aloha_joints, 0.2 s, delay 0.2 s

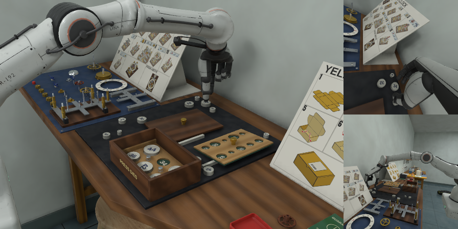R joints -5 57 45 14 66 -78, 849 182 65, -1 0 -100, 62 79 -1, 43, tips 22 34 176, 33 100 178, 9 96 178, -14 57 94, -30 56 85. Torso joints 469. Base. Camera 178 -754 555, 44 78 -45, 87 -49 1
[-0.086, 0.989, 0.781, 0.244, 1.153, -1.355, 0.31, 0.022, 0.034, 0.176, 0.033, 0.100, 0.178, 0.009, 0.096, 0.178, -0.014, 0.057, 0.094, -0.030, 0.056, 0.085, 0.469, 0.000, 0.000, 0.000]

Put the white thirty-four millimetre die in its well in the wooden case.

[-0.096, 1.039, 0.706, 0.229, 1.155, -1.313, 0.28, 0.022, 0.036, 0.177, 0.033, 0.097, 0.178, 0.009, 0.097, 0.178, -0.014, 0.056, 0.094, -0.030, 0.055, 0.085, 0.469, 0.000, 0.000, 0.000]
